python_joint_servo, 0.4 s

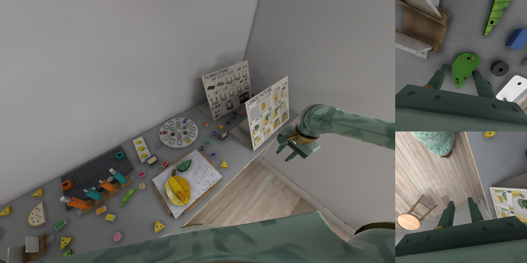R joints 48 82 -64 120 102 -92 135, 334 -398 192, 0 -1 -100, 93 36 -1, 32. L joints 32 94 -111 91 112 -10 113, 68 597 14, -1 0 -100, -75 -67 1, 62. Torso joints 434. Base. Head -8 50. Camera 113 -11 667, 64 -9 -77, -14 -99 0
right.servo_j([0.836, 1.433, -1.117, 2.095, 1.785, -1.604, 2.350])
right.gripper.move(0.032)
left.servo_j([0.556, 1.644, -1.939, 1.589, 1.958, -0.174, 1.970])
left.gripper.move(0.062)
torso.move(0.434)
base.move(0.000, 0.000, 0.000)
head.move(-0.141, 0.874)

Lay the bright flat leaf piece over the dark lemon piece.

left.servo_j([0.556, 1.643, -1.939, 1.588, 1.959, -0.174, 1.971])
left.gripper.move(0.038)
